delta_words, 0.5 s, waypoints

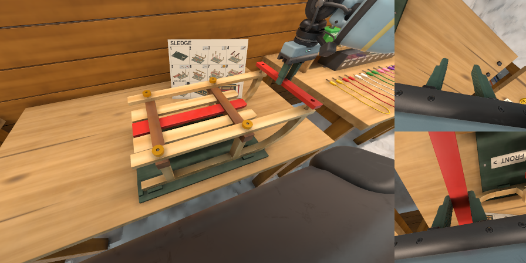R 320 269 451, 0 100 0, -94 0 -34, 29. L -462 201 71, 0 100 0, -71 0 -71, 44. Base. Head -20 52. Camera 514, 0 79 62, 100 0 0

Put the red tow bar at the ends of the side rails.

R down 20 tipaway 0 open 25 L right 0 B500500500
